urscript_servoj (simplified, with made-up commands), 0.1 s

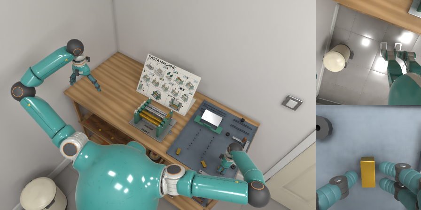R joints 75 115 -89 119 -82 60 30, 303 -491 40, 1 0 -100, -98 21 -1, 26, tips 0 -22 146, 12 21 146, -12 21 147. L joints 150 93 -98 102 -52 114 -46, 331 330 408, 0 0 -100, 0 -100 0, 126, tips 0 75 145, 12 -74 147, -12 -74 147. Torso joints 471. Base. Camera -330 -218 1249, 61 14 -78, 30 -95 6
right: servoj([1.3074, 2.0042, -1.5516, 2.0714, -1.4287, 1.0488, 0.5321])
right: rq_move(202)
right: set_thumb([0.000, -0.022, 0.146])
right: set_index([0.012, 0.021, 0.146])
right: set_middle([-0.012, 0.021, 0.147])
left: servoj([2.6118, 1.6197, -1.7100, 1.7865, -0.9106, 1.9959, -0.8016])
left: rq_move(0)
left: set_thumb([0.000, 0.075, 0.145])
left: set_index([0.012, -0.074, 0.147])
left: set_middle([-0.012, -0.074, 0.147])
set_torso([0.471])
set_base([0.000, 0.000, 0.0000])

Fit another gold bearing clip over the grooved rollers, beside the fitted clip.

right: servoj([1.2983, 1.9952, -1.5578, 2.0679, -1.4384, 1.0334, 0.5369])
right: set_thumb([0.000, -0.023, 0.146])
right: set_middle([-0.012, 0.020, 0.147])
set_base([0.000, 0.000, 0.0001])
